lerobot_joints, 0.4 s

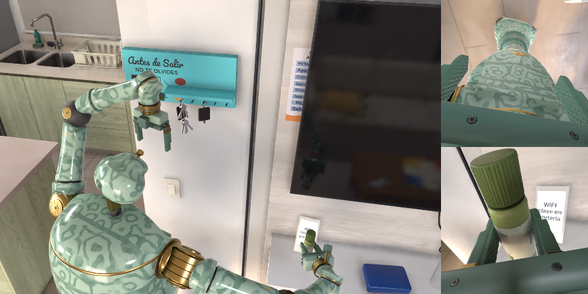R joints 41 67 -60 60 -17 57 -128, 543 -463 236, 75 63 -20, 64 -77 1, 38. L joints 153 16 -95 78 -90 144 -166, 280 55 690, 0 0 -100, 0 -100 0, 110. Torso joints 495. Camera -525 -694 1404, 71 43 -56, 52 -85 1
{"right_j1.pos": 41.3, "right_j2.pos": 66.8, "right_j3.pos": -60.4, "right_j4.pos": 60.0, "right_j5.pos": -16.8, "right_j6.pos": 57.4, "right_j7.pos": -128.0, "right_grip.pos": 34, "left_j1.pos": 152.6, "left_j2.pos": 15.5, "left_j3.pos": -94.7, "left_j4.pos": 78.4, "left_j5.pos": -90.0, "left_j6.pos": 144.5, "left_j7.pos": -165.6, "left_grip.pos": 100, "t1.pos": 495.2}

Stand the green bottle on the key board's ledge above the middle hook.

{"right_j1.pos": 39.6, "right_j2.pos": 70.6, "right_j3.pos": -59.4, "right_j4.pos": 66.5, "right_j5.pos": -14.4, "right_j6.pos": 54.1, "right_j7.pos": -126.9, "right_grip.pos": 29, "left_j1.pos": 153.0, "left_j2.pos": 15.6, "left_j3.pos": -94.7, "left_j4.pos": 78.2, "left_j5.pos": -90.0, "left_j6.pos": 144.7, "left_j7.pos": -165.8, "left_grip.pos": 100, "t1.pos": 494.7}
